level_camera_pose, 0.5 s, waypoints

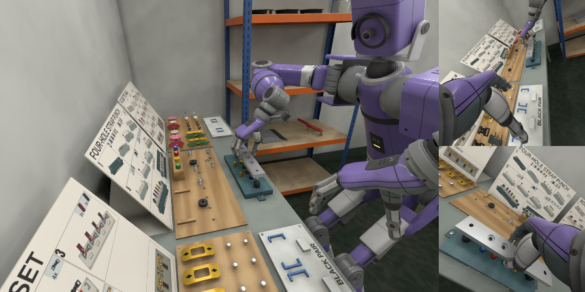R 87 396 713, -1 100 0, -97 0 -23, 34, tips 15 23 124, 23 72 125, 6 72 125, -10 43 56. L 227 292 294, 0 100 1, 75 1 -66, 96, tips 15 12 123, 21 -106 124, 4 -106 125, -13 -107 122. Base. Camera 478, -1 45 89, 100 3 0
R522599428499600500403500477034t500500500i500500500m500500500r500500500 L557573324500600501575501434096t500500500i500500500m500500500r500500500 B500500500

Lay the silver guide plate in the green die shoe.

R522601428499600499403499476019t502534487i498483496m500483494
